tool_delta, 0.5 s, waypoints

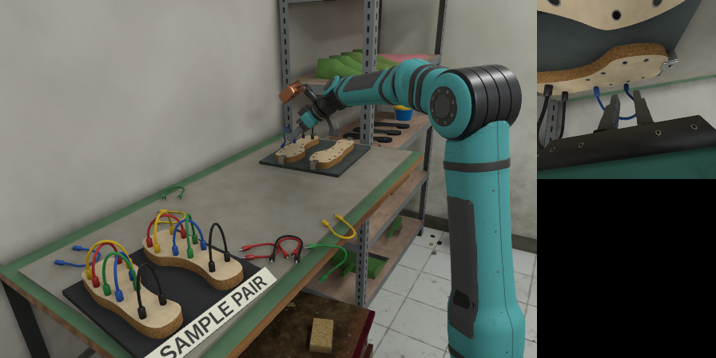R 58 402 1289, -64 68 35, -48 0 -88, 24. Camera 490, -2 39 92, 100 6 0

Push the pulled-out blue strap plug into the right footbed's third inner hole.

R500500509500500500501
